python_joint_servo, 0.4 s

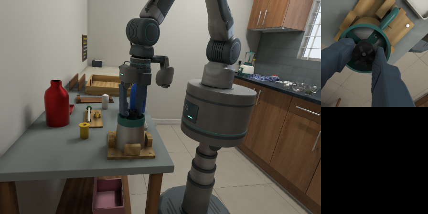R joints -26 35 111 -1 34 -81, 487 220 952, -1 -1 -100, -95 -31 1, 35. Torso joints 254. Base. Camera 633 806 1171, -35 -89 -31, -94 33 12
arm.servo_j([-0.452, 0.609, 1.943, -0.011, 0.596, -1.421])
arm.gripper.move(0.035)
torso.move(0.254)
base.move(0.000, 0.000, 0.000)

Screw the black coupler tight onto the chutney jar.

arm.servo_j([-0.473, 0.623, 1.915, -0.003, 0.608, -0.504])
arm.gripper.move(0.029)
